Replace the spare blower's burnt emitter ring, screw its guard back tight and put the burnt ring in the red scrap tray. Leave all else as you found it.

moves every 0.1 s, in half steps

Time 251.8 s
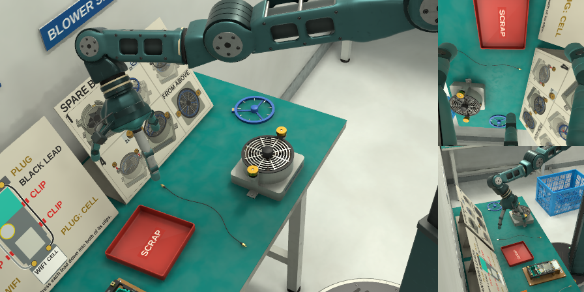C543 R440701463500600500441500581148t500416653i573542653m427542653e494633469

hold
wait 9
R500506500500508500500t500506500i495497500m505497500
R500512500500516500500t500512500i490494500m510494500
R500518502500526500500t500511500i490494500m510494500
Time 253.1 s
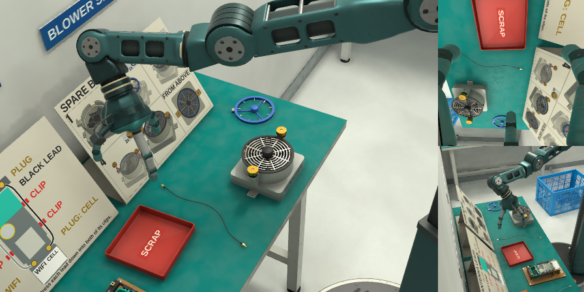C543 R440703463500600500446500584139t500422653i567539653m433539653e495637469

R500520502500532500500t500509500i491495500m509495500
R500522502500536500500t500506500i491495500m509495500
R502522502500538500500t500505500i491495500m509495500
R506522504500536502500t500505500i491495500m509495500
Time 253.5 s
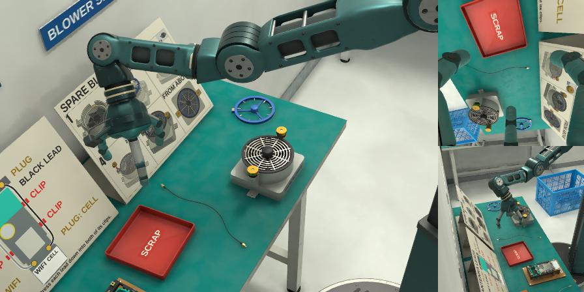C543 R440707464501600500470500595114t500433653i555532653m445532653e500648470

R512520506500536502500t500507500i491495500m509495500
R520518508500536500500t500508500i490494500m510494500
R528516510500536500500t500508500i490494500m510494500
R536518514500536500500t500508500i490494500m510494500
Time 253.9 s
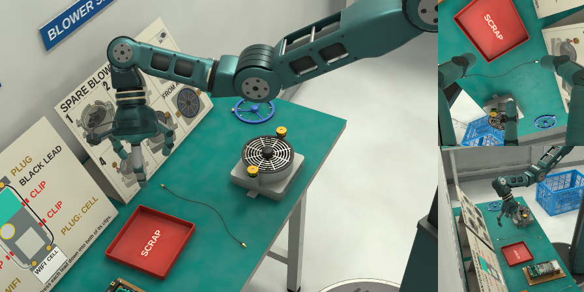C543 R444711465500600500496500600090t500442653i544525653m456525653e508661471

R544518518500536500500t500508500i490494500m510494500
R552516520500536500500t500508500i495497500m505497500
R558514521500536500500t500510500i495497500m505497500
R560514521500536500500t500512500
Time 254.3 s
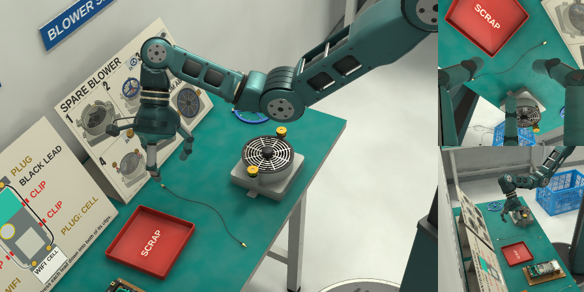C543 R453714469500600500520500598072t500451653i536521653m464521653e521675472

R560516521500534500500t500510498i485491496m515491496
R562516521500532500500t500502500i499500500m501500500
R564516521500528500500t500501500
R562512521500526498500
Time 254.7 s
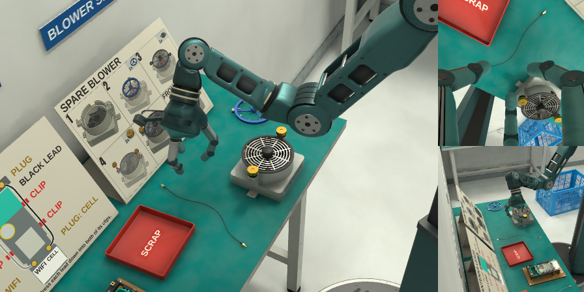C543 R468718474499600500545501589057t500460652i531518652m469518652e535685472

R562510521500524498500i503502500m497502500
R562510517500522500500
R564510517500520500500
R564510519500518498500
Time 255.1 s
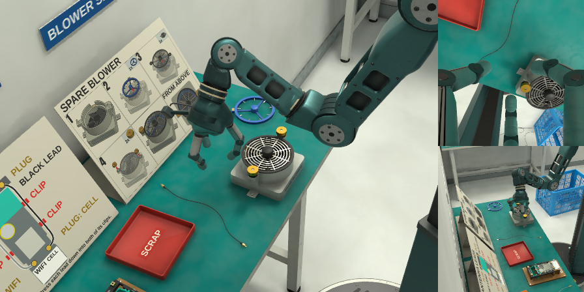C543 R482720478499600500560501580061t500461652i533519652m467519652e547691470

R564510521500516498500
R564510521500514498500
R560510519500512500500
R550508514502508500500
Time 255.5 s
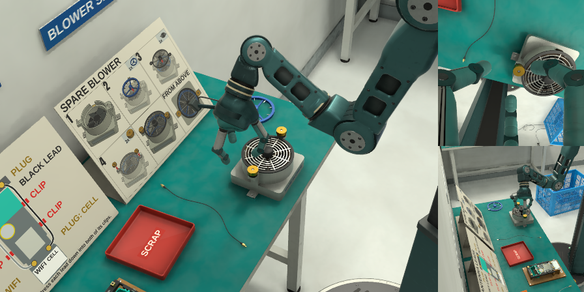C543 R495722483499600499568501573061t500461652i534519652m466519652e559695468

R536506510502506498500
R518502506
hold
R500500500
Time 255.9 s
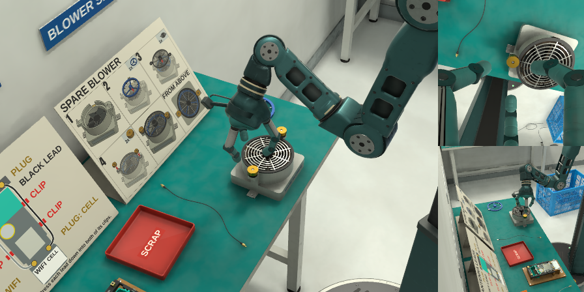C543 R500722484500600500570500571061t500461652i534519652m466519652e562696467

hold
Rt500503500i498499500m502499500
R502506500500498500500t500505500i496498500m504498500
R502512500500496500500t500505500i496498500m504498500
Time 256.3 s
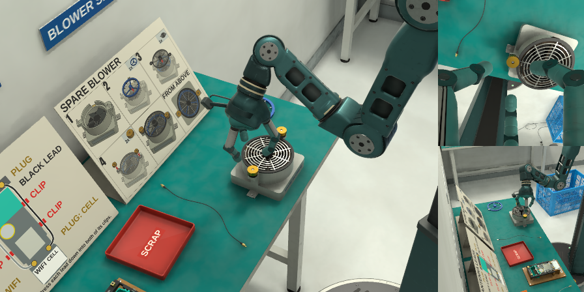C543 R500723484500600500570500572057t500464652i532519652m468519652e562696467

R502520500500496500500t500505500i496498500m504498500
R504524500498494500500t500504500i496498500m504498500
R504526502498494500500t500510497i487492496m513492496
R504526502500494502500t500501500i499499500m501499500
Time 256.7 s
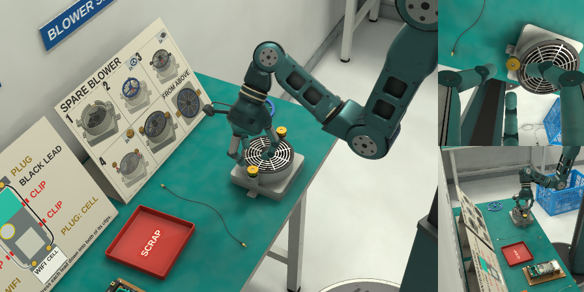C543 R501727484500600499567500574047t500469652i528516652m472516652e564696466

R504526502500492502500t500508498i490494497m510494497
R504526502500492500500t500496502i504502502m496502502
R502520502
R502514502500496500500t500495501
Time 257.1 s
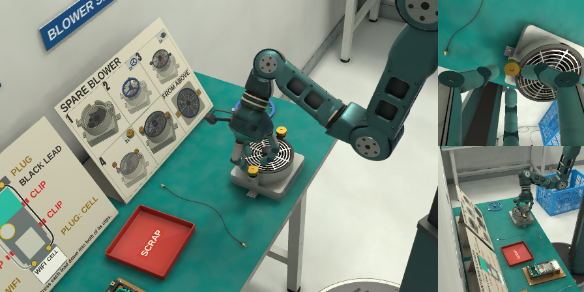C543 R502733485500600499563501578039t500471652i524514652m476514652e565697465

hold
R500502500
hold
hold
R500500500t500502500i497498500m503498500
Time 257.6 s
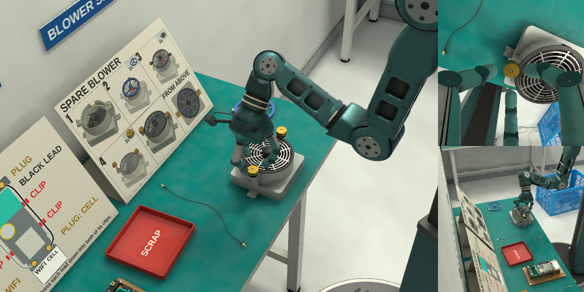C543 R502734485500600499562501578043t500470652i526515653m474515653e566697465

R500504500t500504499i494497498m506497498
R500508500t500518493i478487489m522487489
R500510500t500503500i499499500m501499500
R500512500t500510497i488493495m512493495
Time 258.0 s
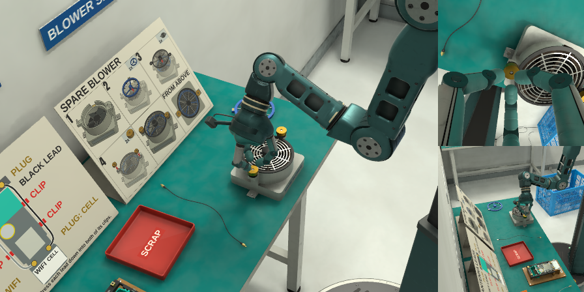C543 R502736485500600499562501578019t500480650i514508649m486508649e566697465

R500512500502500500500t500493504i510506505m490506505
R500512498
R500512498
R500510500
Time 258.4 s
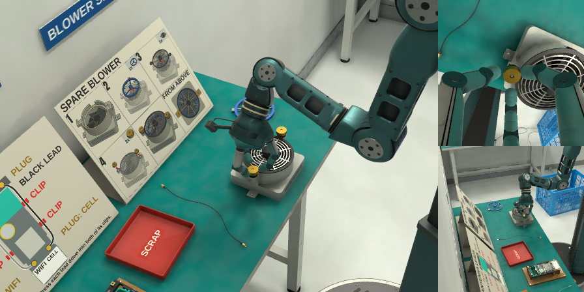C543 R502738485500600500562500578033t500475653i521512652m479512652e567697465

R500510500500502500500
R500510500
R500508500
R500504500
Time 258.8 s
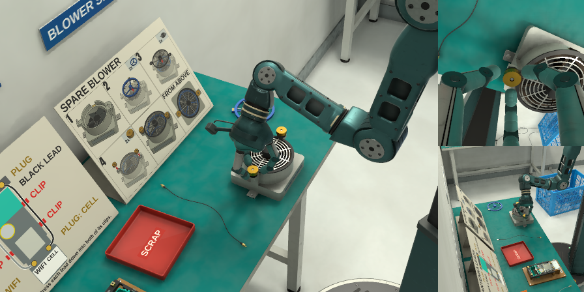C543 R501740485500600500563500578035t500475653i522513652m478513652e567697464

hold
hold
Rt500505500i497498500m503498500
Rt500506500i496498500m504498500
Rt500506500i496498500m504498500
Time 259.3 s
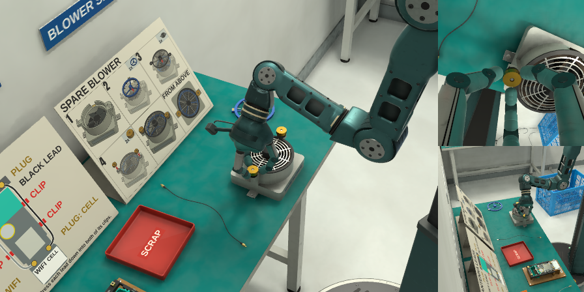C543 R501740485500600500563500578027t500479653i519511652m481511652e567697464

Rt500506500i496498500m504498500
Rt500506500i496498500m504498500
Rt500501500i501500500m504498500
Rt500504498i496498498m504498498
Rt500507496i491495496m508495496
Rt500509496i489494495m510494495
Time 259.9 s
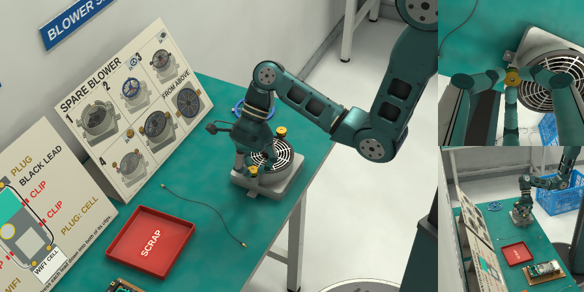C543 R501740485500600500563500578021t500483653i517510652m483510652e567697464

Rt500508497i491495496m508495496
Rt500507497
hold
Rt500508496
hold
Ri490494495m509495495
hold
hold
Rt500509496m510494495
hold
Ri489494495
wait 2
Rt500506498i493496497m507496497
Rt500501499i498499499m502499499
Rt500499500i501500500m499500500
Rt500499500i501501500m499501500
Rt500498500i502501500m498501500
Rt500498500i502501500m498501500
Rt500498500i502501500m498501500
Rt500497500i501500500
hold
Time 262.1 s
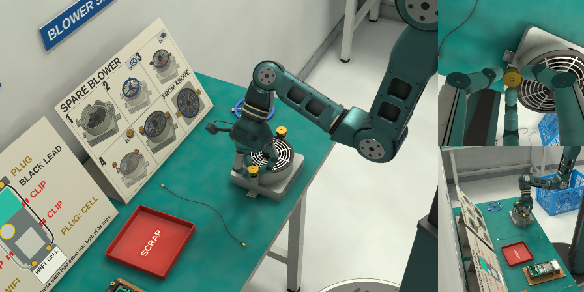C543 R501740485500600500563500578029t500478653i520512652m480512652e567697464

hold
hold
hold
R500500500500508500500
R500500500500530500500
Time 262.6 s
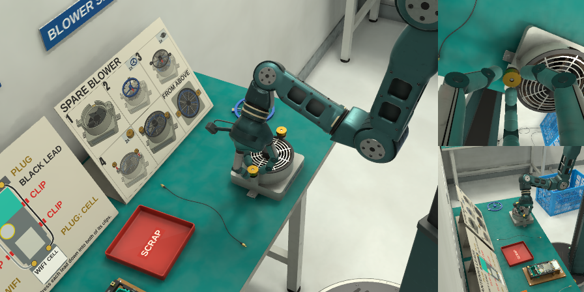C543 R501740485500600500567500575030t500477653i520512652m480512652e567697464

R500500498500552500500
R500500498500562500500
R502500498500564500500
R500500500502562502500
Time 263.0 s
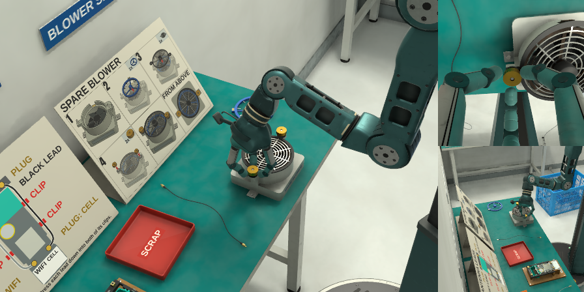C543 R502740484500600500592500538030t500477653i520512652m480512652e573697460

R500500500502554502500
R500500500500530500500
R500498500500510500500
R500500500
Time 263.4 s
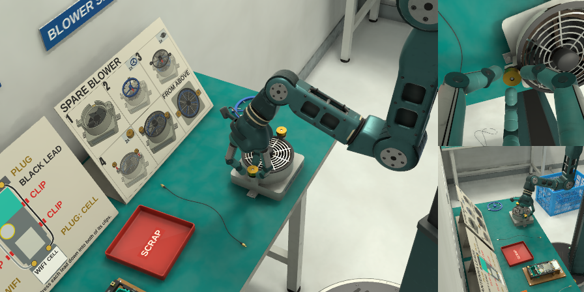C543 R501740485500600500598500519030t500477653i520512652m480512652e576698459

hold
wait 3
Rt500505500i497498500m503498500
Rt500506500i496498500m504498500
Rt500506500i496498500m504498500
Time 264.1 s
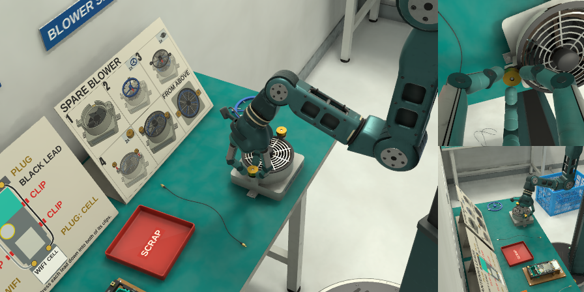C543 R501740485500600500598500519025t500481653i519511653m482510652e576698459

Rt500501499i500500499m504498500
Ri500500499m504498500
Rt500504499i496498499m502499499
Rt500508497i491495497m506497496
Rt500510496i489494495m508495495
Ri490494495
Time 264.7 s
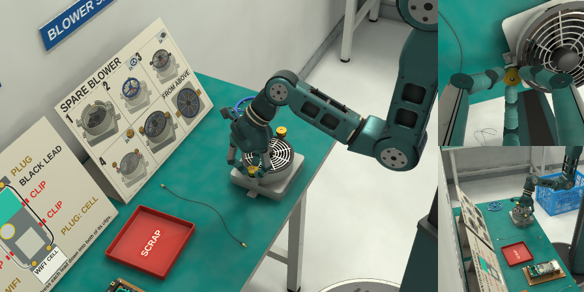C543 R501740484500600500598500519021t500482653i518510652m485509652e576698459

hold
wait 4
R500500500500496500500
R500500500500484500500
R500500500500474500500
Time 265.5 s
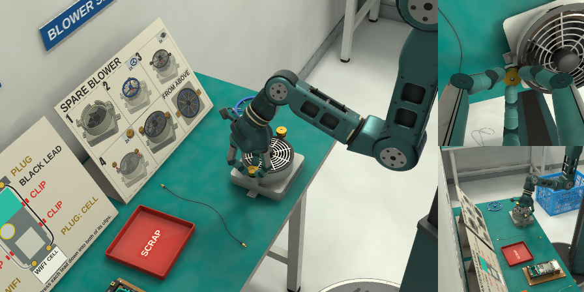C543 R501740484500600500597500524021t500482653i518510652m485509652e576698459

R500500500500470500500
R500500500500468500500
R500500500500468500500
R500500500500468500500
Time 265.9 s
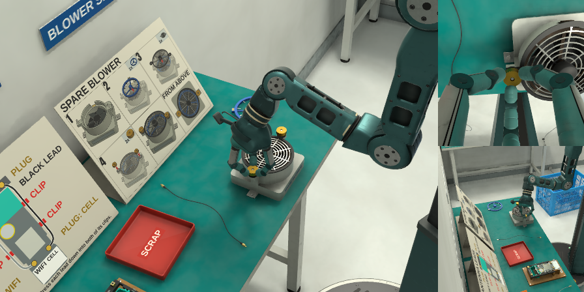C543 R502740484500600501589500546021t500482653i518510652m485509652e573697460

R500500502498470500500
R500500502498470500500
R500500500500468500500
R500500500500468500500
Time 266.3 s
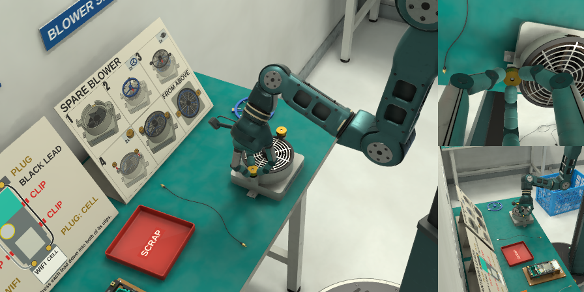C543 R502740484500600500576500565021t500482652i518510652m485509652e570697462

R500500500500470500500
R500500500500474498500
R498500500500484498500
hold
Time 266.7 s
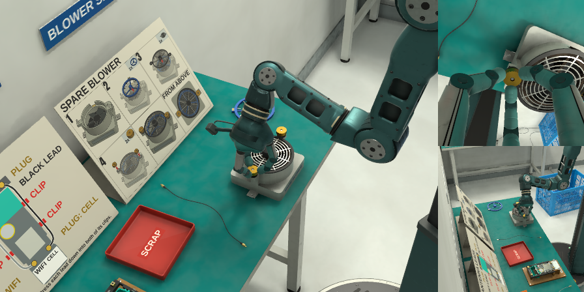C543 R502740484500600500563500577021t500483652i518510652m485509652e567697464

hold
R500500500t500506498i493496497m506497497
Rt500501499i498499499m501499499
Rt500499500i501500500m499500500
Rt500499500i501501500m499501500
Rt500498500i502501500m498501500
Rt500497500i502501500m498501500
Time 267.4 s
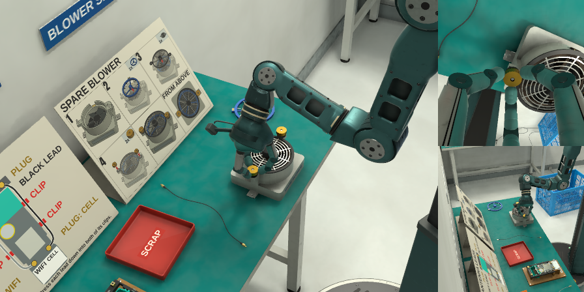C543 R502740484500600500563500578026t500480653i520512653m482510652e567697464

Ri502501500m498501500
Rt500497500i501500500
Ri499499500m499501500
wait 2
R500500500500508500500
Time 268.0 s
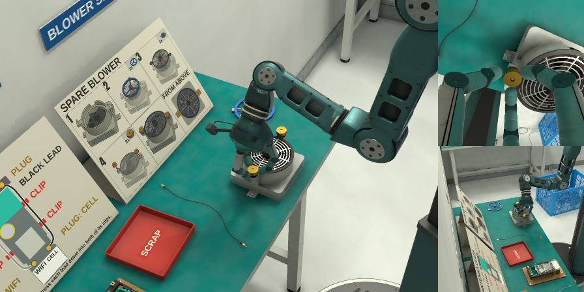C543 R502740484500600500563500578030t500477653i520512653m480511652e567697464

R500500500500530500500
R500500500500552500500
R500500500500554500500
R502500500500532500500
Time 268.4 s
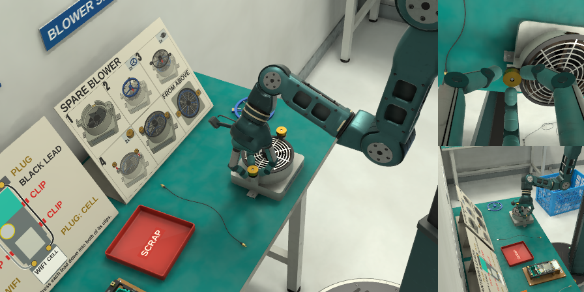C543 R502740485501600500583500556030t500477653i520512653m480511652e571697462

hold
hold
hold
hold
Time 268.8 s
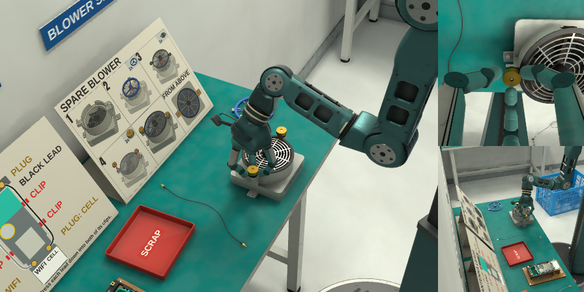C543 R502740485500600500586500552030t500477653i520512653m480511652e572697461

hold
hold
Rt500504500i496498500m503499501
Rt500506500m503498501
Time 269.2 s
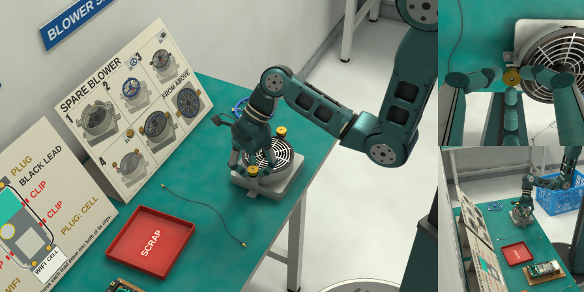C543 R502740485500600500585500552028t500478653i519511653m481511652e572697461

Ri495497500m504498500
Ri500500499m505497500
R500500500t500500499m505497499
Rt500505498i494497497m505497497
Rt500509497i489494496m509495495
Rt500509497i488493496m509495495
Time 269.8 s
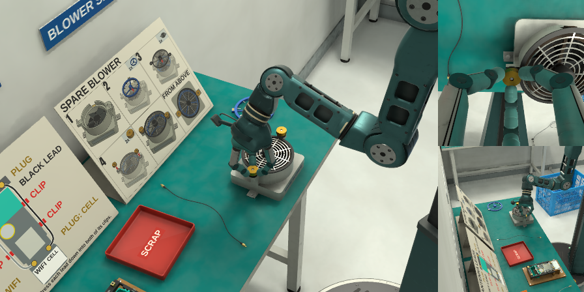C543 R502740485501600500585500552022t500481653i518510652m484509653e572697461

hold
hold
Ri490494495
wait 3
R500500500500492500500
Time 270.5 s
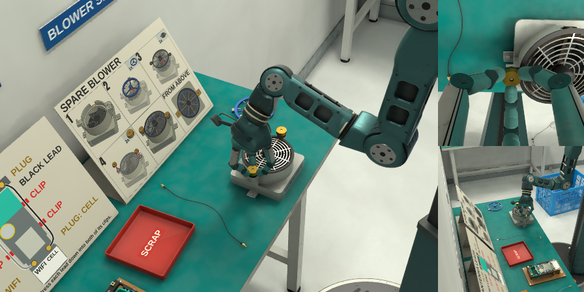C543 R502740485500600500585500552021t500482653i517510653m484509653e572697461

R500500500500470500500
R500500500500448500500
R500500500500446500500
R500500500500468500500
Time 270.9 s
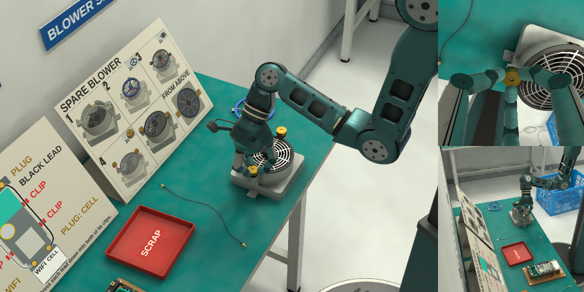C543 R502740485500600501566500575021t500482653i517510653m485509653e568697464

hold
hold
R500500500500500500500t500505498i493496497m506497497
Rt500501499i498499499m501499499
Rt500499500i501500500m499500500
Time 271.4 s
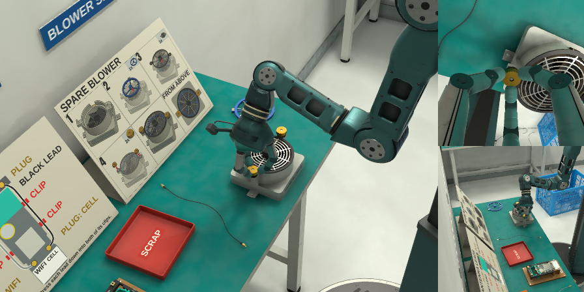C543 R502740485500600501562500578022t500481653i518510653m484509653e567697464

Rt500499500i501501500m499501500
Rt500498500i502501500m499501500
Rt500497500i502501500m498501500
Rt500496500i503502500m497502500
Ri501501500
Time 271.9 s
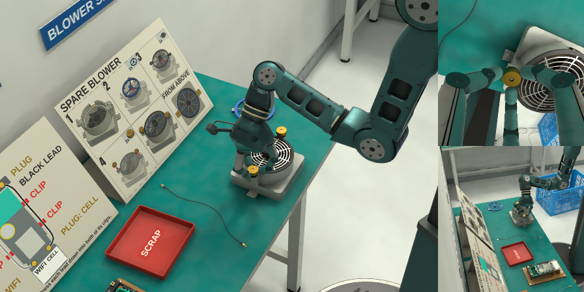C543 R502740485500600501563500578030t500477653i521512653m481511653e567697464

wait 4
Rt500501499
R500498500
hold
hold
hold
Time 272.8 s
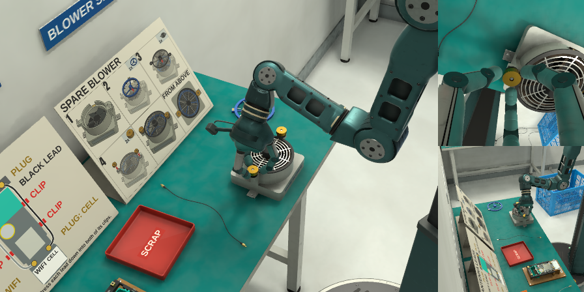C543 R502740485500600501563500578031t500477652i521512653m480512653e567697464

R500500500500514500500
R500500500500538500500
R502500500500556500500
R500500500500562500500
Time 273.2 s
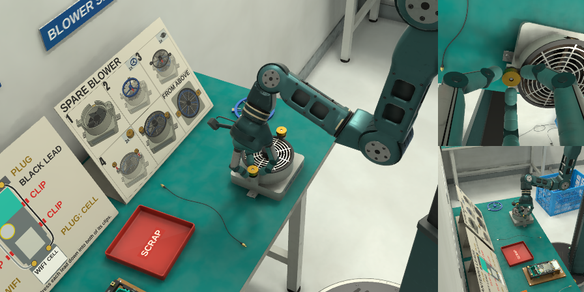C543 R502740485500600500579499561031t500477652i521512653m480512653e570697462

R500500498502564500500
R500500498502564500500
R498498500500548502500
R498500500500522502500
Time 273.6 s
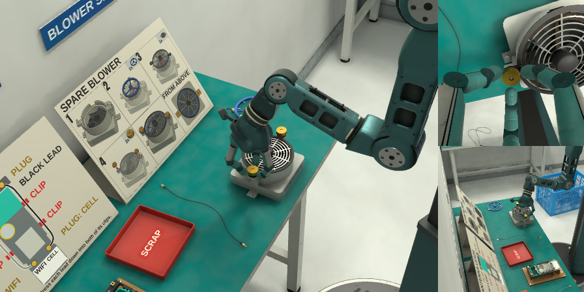C543 R502740485501600500598499522031t500477652i521512653m480512653e575698459

R500500500
hold
R500500500500500500500
R500500500
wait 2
Rt500504500i494497499m505497499
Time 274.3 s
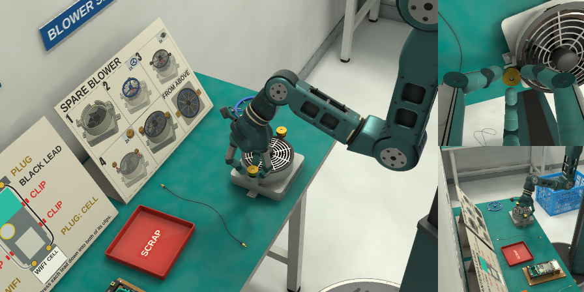C543 R502740485500600501598500520030t500477652i521512653m480512653e576698459

hold
Rt500504501m505497500
Rt500502500i500500499m501499500
Rt500503499i495497498m504498498
Rt500506496i490494495m508495495
Rt500506497
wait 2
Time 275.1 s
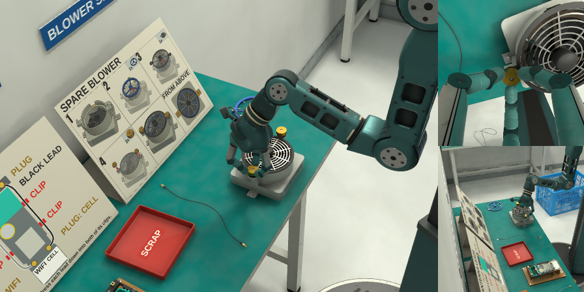C543 R502740485500600501598500520021t500481652i517510652m484509652e576698459

hold
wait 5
R500500500500486500500
R500500500500462500500
R500500500500444500500
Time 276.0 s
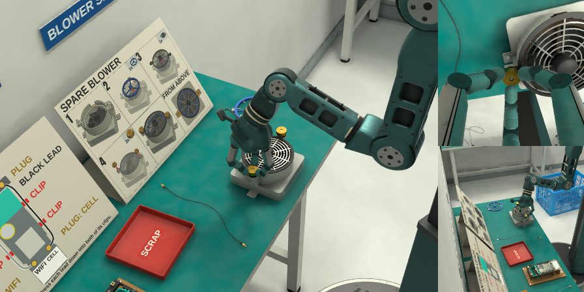C543 R502740485500600501593500537021t500481652i517510652m484509651e575698459

R500500500500438500500
R500500500500436500500
R500500500500438498500
R500500500498452498500
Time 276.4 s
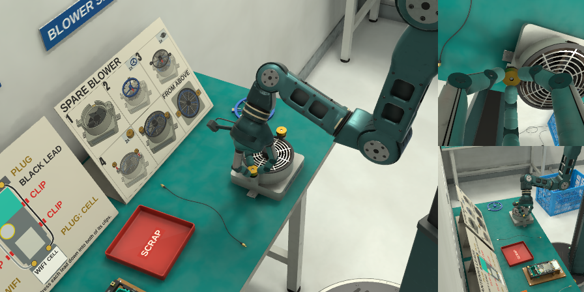C543 R502740485500600501567499574021t500482652i517510652m484509651e569697463

R500500500498476500500
hold
hold
R500500500500500500500t500504498i493496497m506497497
Rt500501499i498499499m502499499
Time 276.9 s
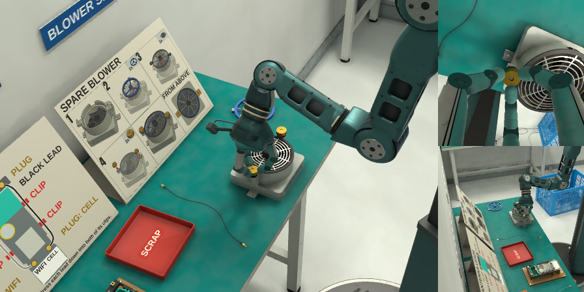C543 R502740485500600500562500578021t500481652i517510652m484509651e567697464

Rt500499500i501500500m499500500
Rt500499500i501501500m499501500
Rt500498500i501501500m498501500
Ri501501500
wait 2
Rt500499500m499501500
Rt500498501
Rm498501501
Ri501500500
R500500500500504500500
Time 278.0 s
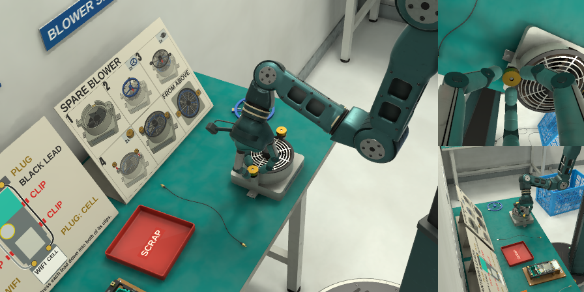C543 R502740485500600500563500578029t500477653i520511652m480511652e567697464

R500500500500526500500
R500500500500550500500
R500498500500556500500
R500500500500536500500
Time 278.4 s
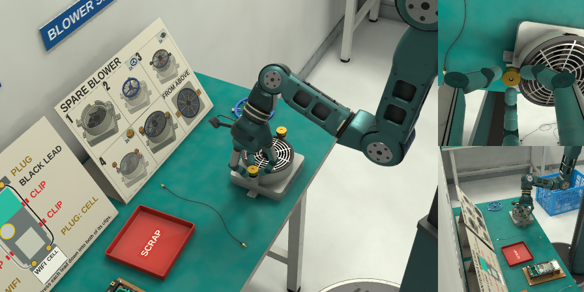C543 R502740485500600500582500557030t500477653i520512653m480512653e571697462

R500500500
hold
hold
hold
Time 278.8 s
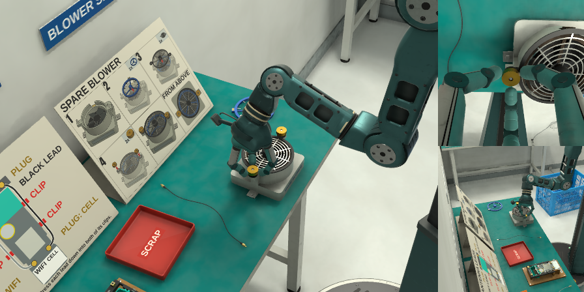C543 R502740485500600500585500552030t500477653i520512653m480512653e572697461

hold
hold
Rt500506500i496497500m505497500
hold
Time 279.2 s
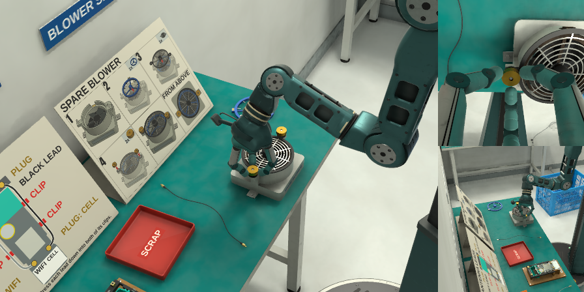C543 R502740485500600500585500552025t500480653i518511653m482510653e572697461

Rt500506500i495497500m505497500
Rt500500499i499500500m505497500
R500500500500502500500t500505498i495497498m505497498
Rt500509496i490494495m509495495
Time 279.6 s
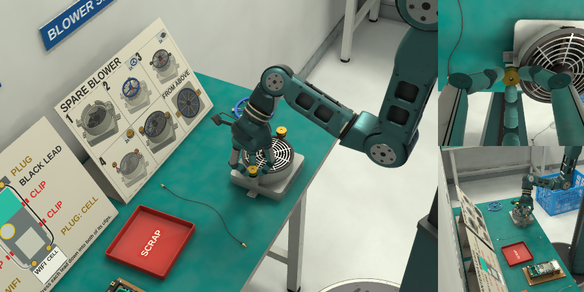C543 R502740485500600500586500552021t500481653i517510653m484509653e572697461

Rt500510496i488493494m511494493
Rt500508497i491495495m509495495
hold
Ri491495495
Rt500508496
Ri490494495m509495495
Rt500509496m510494495
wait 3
Ri489494495m511494494
hold
Rt500510496
hold
R500500500500486500500i488493494m512493494
R500500500500460500500
